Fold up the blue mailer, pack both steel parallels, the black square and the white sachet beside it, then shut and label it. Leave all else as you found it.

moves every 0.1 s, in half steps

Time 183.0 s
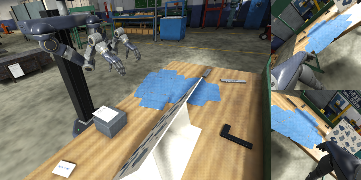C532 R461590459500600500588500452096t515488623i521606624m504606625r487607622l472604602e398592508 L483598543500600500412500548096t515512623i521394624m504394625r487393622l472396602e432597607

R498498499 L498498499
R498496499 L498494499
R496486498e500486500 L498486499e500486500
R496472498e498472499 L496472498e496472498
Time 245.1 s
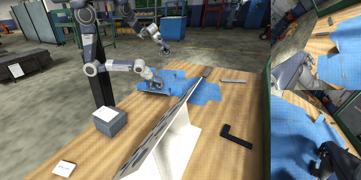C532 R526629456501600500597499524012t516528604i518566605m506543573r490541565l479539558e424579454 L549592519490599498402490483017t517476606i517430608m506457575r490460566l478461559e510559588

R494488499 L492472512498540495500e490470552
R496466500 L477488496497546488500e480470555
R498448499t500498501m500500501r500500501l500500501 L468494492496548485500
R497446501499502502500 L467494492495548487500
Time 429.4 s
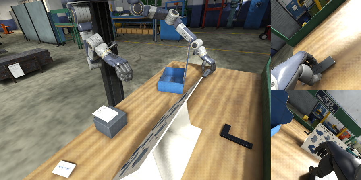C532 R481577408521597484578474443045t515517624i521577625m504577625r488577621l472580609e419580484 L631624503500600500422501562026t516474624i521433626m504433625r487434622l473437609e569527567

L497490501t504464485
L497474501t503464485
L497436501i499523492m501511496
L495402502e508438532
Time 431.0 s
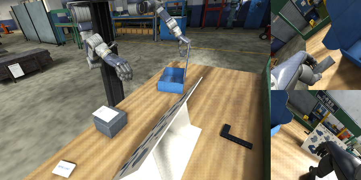C532 R481577408521597484578474443045t515517624i521577625m504577625r488577621l472580609e419580484 L587589530500600500413500549026t516474624i520433626m504434625r487435622l472438609e544504611

L418488452500494500500
L432498432500494500500e533566466
L442508415502496501500e558570439
L449514404502496501500e566576416
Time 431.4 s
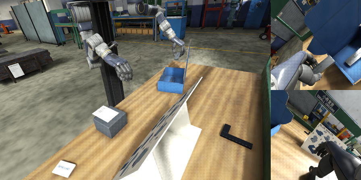C532 R481577408521597484578474443045t515517624i521577625m504577625r488577621l472580609e419580484 L574590514500600500411500545026t516474624i520433626m504434625r487435622l472438609e549518605

L450516403500494500500e554590404
L449514404500494500500t499464485
L449514404500494500500
L449514404500494500500
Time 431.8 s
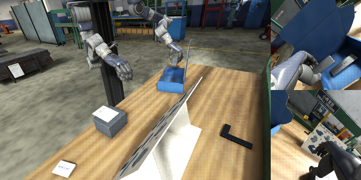C532 R481577408521597484578474443045t515517624i521577625m504577625r488577621l472580609e419580484 L563594492500600500409500540026t515474624i520433626m504434625r487434622l472438609e560536582

L452518408500494500500e516552382
L458526413e505542392
L469542431498496499500e493536418
L480558452e485532445
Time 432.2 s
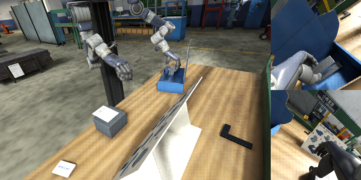C532 R481578408521597485578474443045t515517624i521577625m504577625r488577621l472580609e418580484 L556603475500600500407500537026t515474624i520433626m504434625r487434622l472438609e561547559

L490578474e482530472
L497588492500500500500e481528489
L500562500e486518496
L499528502e494506499
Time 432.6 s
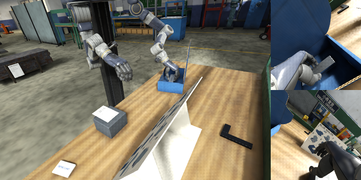C532 R481577408521597484578474443045t515517624i521577625m504577625r488577621l472580609e418580484 L555618472500600500407500537026t515474624i520433626m504434625r487434622l472438609e557553555

L499514502
L497512501
hold
hold
hold
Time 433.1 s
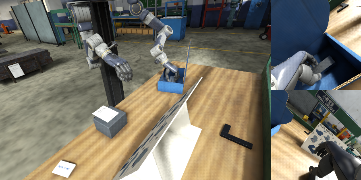C532 R481578408521597485578474443045t515517624i521577625m504577625r488577621l472580609e418580484 L555621472500600500407500537026t515474624i520433626m504434625r487434622l472438609e556553555

hold
L499496502
L501496503
hold
L501498503
hold
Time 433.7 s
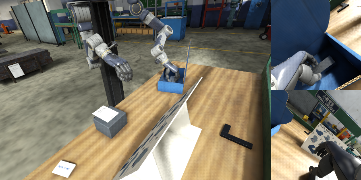C532 R481577408521597484578474443045t515517624i521577625m504577625r488577621l472580609e418580484 L556621472500600500407500537026t515474624i520433626m504434625r487434622l472438609e556553555

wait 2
L499500502t499481494i500512497m500506498r501503499
Lt500499500i500501500m500501500r500501500
Lt500501500i500498500m500498500r500498500l500498500
Lt500502500i500497500m500497500r500497500l500497500
Lt500502500i500496500m500496500r500496500l500495500
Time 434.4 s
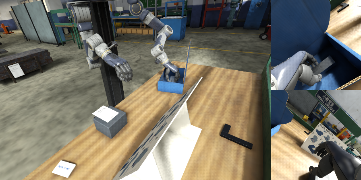C532 R481577408521597484578474443045t515517624i521577625m504577625r488577621l472580609e418580484 L556621472500600500407500537030t515477625i520432626m504432625r487433622l472437609e556553555

Lt500507500i500493500m500493500r500492500l500490500
L497498501t500509500i500491500m500491500r500489500l500487500
Lt500507500l500487500
Lt500503500
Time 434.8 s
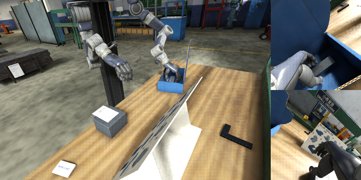C532 R481577408521597485578474443045t515517624i521577625m504577625r488577621l472580609e418580484 L556621472500600500407500537048t515485625i520422626m504422625r487421622l472422610e556553555

hold
Lt500499500
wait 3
L497474503
L496430505e517478506
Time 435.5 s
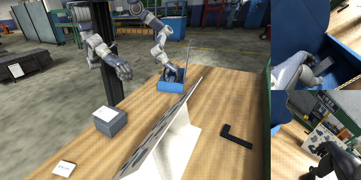C532 R481577408521597485578474443045t515517624i521577625m504577625r488577621l472580609e418580484 L555619472500600500407500537049t515485625i520421626m503421625r487420622l472419609e556553556

L497402516500506500500e527464519
L499402530500516500500e528456539
L506412549500526500500e527442567
L516424566500536500500e521424599
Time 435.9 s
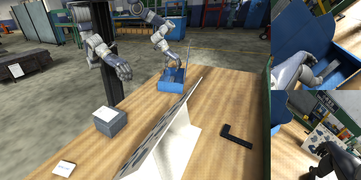C532 R481578408521597485578474443045t515517624i521577625m504577625r488577621l472580609e418580484 L556598479501600500412501547049t515485625i520421626m504421625r487420622l472419609e562543565

L525430577500542500500e508406624
L531434582502546501500
L536436580502548501500
L543436574501550503500
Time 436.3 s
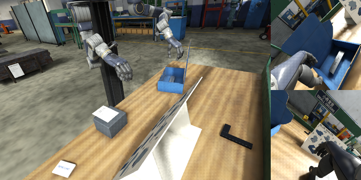C532 R481577408521597484578474443045t515517624i521577625m504577625r488577621l472580609e418580484 L563584496501600501433500574049t515485625i520421626m504421625r487420622l472419609e560519592

L545442560499546502500e461340566
L545452542497536501500
L543460530500528500500e475402511
L543462526500526500500e475456517
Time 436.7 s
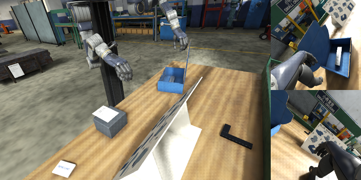C532 R481577408521597484578474443045t515517624i521577625m504577625r488577621l472580609e418579484 L573573507500600501457499590049t515485625i520421626m504421625r487420622l472419609e553490602

L547462521498530499500e479508521
L552460517498534499500e489544519
L555458509500536500500e506562507
L568454500500542500500e528564482
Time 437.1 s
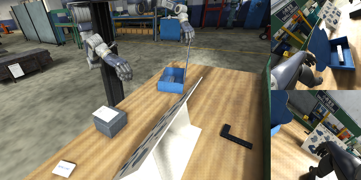C532 R481577408521597484578474443045t515517624i521577625m504577625r488577621l472580609e419580483 L585564511500600500480500598049t515485625i520421626m504421625r487420622l472419609e550496605

L581452490500548500500e551548451
L586450484502550501500e561526429
L577454484500546500500e556504424
Re501502498 L544472491500528500500e533498451
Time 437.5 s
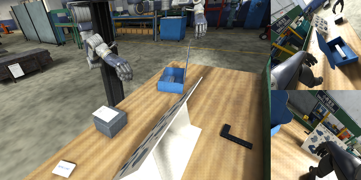C532 R481578408521597485578474443045t515517624i521577625m504577625r488577621l472580609e419580483 L603554508499600500516501599049t515485625i520421626m504421625r487420622l472419609e562503593

L511488500501508498500
hold
hold
hold
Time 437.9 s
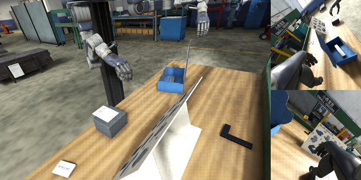C532 R481577408521597484578474443045t515517624i521577625m504577625r488577621l472580609e418580484 L605552508500600500520500598049t515485625i520421626m504421625r487420622l472419609e563503591

hold
L500500496
hold
L496498500
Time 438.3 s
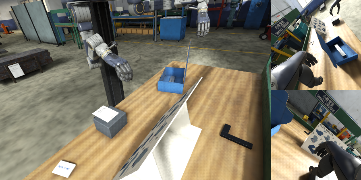C532 R481577408521597484578474443045t515517624i521577625m504577625r488577621l472580609e418580484 L605553507500600500520500598049t515485625i520421626m504421625r487420622l472419609e563503590

hold
hold
hold
B502499498
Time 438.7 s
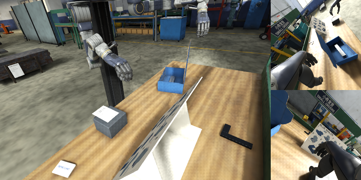C532 R481577408521597484578474443045t515517624i521577625m504577625r488577621l472580609e418580484 L605553508500600500520500598049t515485625i520421626m504421625r487420622l472419609e563503591

B508495493
B516490487
B524484480
B531479474
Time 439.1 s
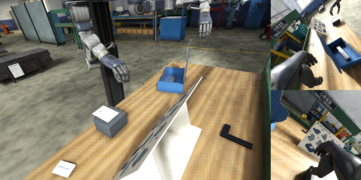C532 R477577400520597483576474440045t515517624i521577625m504577625r488577621l472580609e417580477 L604553495500600499523501597049t515485625i520421626m504421625r487420622l472419609e566503578

B537475469
B543471464
B547468459
B551466456
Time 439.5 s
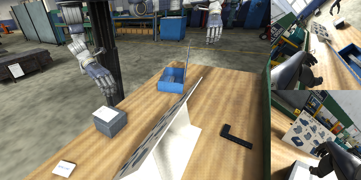C532 R463577375518597482569474432045t515517624i521577625m504577625r488577621l472580609e413580458 L601553455500600500534500594049t515485625i520421626m504421625r487420622l472419609e571503543

B553463454
B555462452
B556461452
B555462452
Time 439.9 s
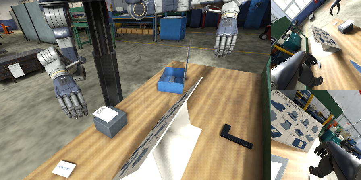C532 R441578344515597479558474423045t515517624i521577625m504577625r488577621l472580609e403580435 L588553403500600500547500588049t515485625i520421626m504421625r487420622l472419609e572503495

B553463454
B551465456
B548468459
B543471463
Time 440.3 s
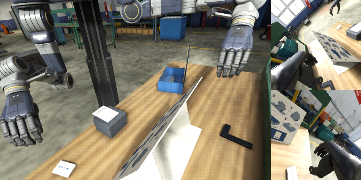C532 R419577321513597478548474416045t515517624i521577625m504577625r488577621l472580609e391580414 L573553362500600500558500582049t515485625i520421626m504421625r487420622l472419609e567503451

B537475468
B531479474
B524484480
B516490486
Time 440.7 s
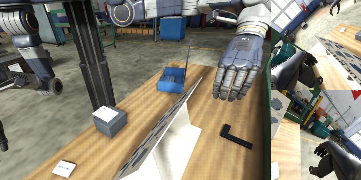C532 R399578305511597476540474412045t515517624i521577625m504577625r488577621l472580609e382580402 L556553330500600500565500576049t515485625i520421626m504421625r487420622l472419609e561503424

B508495492
hold
hold
hold
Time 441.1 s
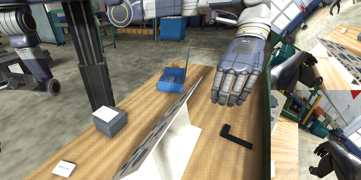C532 R397577304510597476538474411045t515517624i521577625m504577625r488577621l472580609e381580401 L554553327500600500566500575049t515485625i520421626m504421625r487420622l472419609e560503420

hold
hold
hold
hold
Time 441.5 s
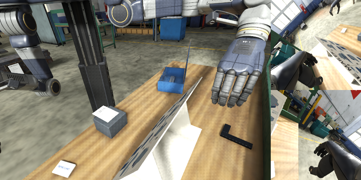C532 R397578303510597476538474411045t515517624i521577625m504577625r488577621l472580609e381580400 L554553326500600500566500575049t515485625i520421626m504421625r487420622l472419609e560503419

hold
hold
hold
R497504501 L497502501
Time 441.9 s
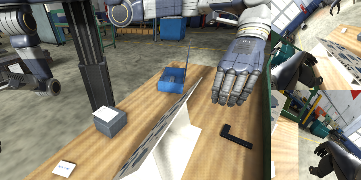C532 R397577304510597476538474411045t515517624i521577625m504577625r488577621l472580609e381580400 L554553327500600500566500575049t515485625i520421626m504421625r487420622l472419609e560503420

R497514501e501514498 L497514501e499516497
R497530501e499532497 L497528501e499532497
R497542501e500542500 L497540501e501542498
R497550501e499542506 L497550501e501548498
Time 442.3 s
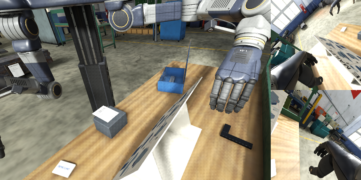C532 R397584303510597476538474411045t515517624i521577625m504577625r488577621l472580609e381585401 L554559327500600500566500575049t515485625i520421626m504421625r487420622l472419609e560509419

R499546502e500540504 L497546503e501544498
R497540501e500540500 L497540503e501540498
R497536501e501540498 L498534504e501538498
R497538503e501540498 L497534501e501540498
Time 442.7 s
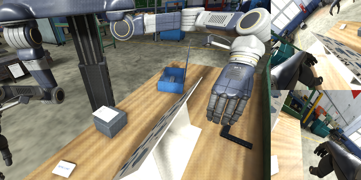C532 R397594303510597476538474411045t515517624i521577625m504577625r488577621l472580609e381594401 L554569327500600500566500575049t515485625i520421626m504421625r487420622l472419609e560518420

R499538502e499540497 L497536501e499540497
R499538502e499540497 L497536501e501540498
R497530501e501540492 L499530502e501534498
R497516501e500530489 L499516502e501522498
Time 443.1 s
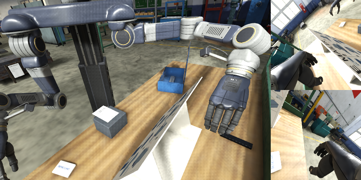C532 R397602303510597476538474411045t515517624i521577625m504577625r488577621l472580609e381603401 L554577327500600500566500575049t515485625i520421626m504421625r487420622l472419609e560527420

L497502503
R497498503
hold
hold
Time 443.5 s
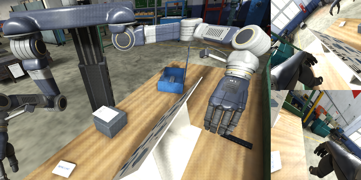C532 R397602304510597476538474411045t515517624i521577625m504577625r488577621l472580609e381605400 L554577327500600500566500575049t515485625i520421626m504421625r487420622l472419609e560528420

L505504504
L534522522
L565540540
L581550550e498526519
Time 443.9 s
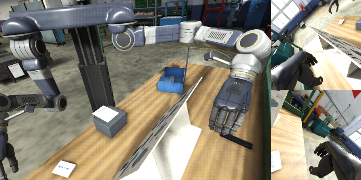C532 R397602303510597476538474411045t515517624i521577625m504577625r488577621l472580609e381605400 L561582331500600500566500575049t515485625i520421626m504421625r487420622l472419609e559532422

L583552550
L581550550
L579550549
L572554545e496526489
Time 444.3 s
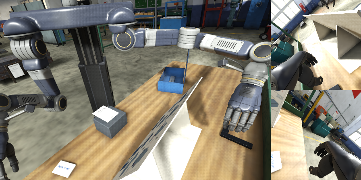C532 R397602304510597476538474411045t515517624i521577625m504577625r488577621l472580609e381605400 L580594342499600500566501575049t515485625i520421626m504421625r487420622l472419609e559538423

L562562539e496524480
L546576529e495534472
L527580519e493538473
L511550509e495522482
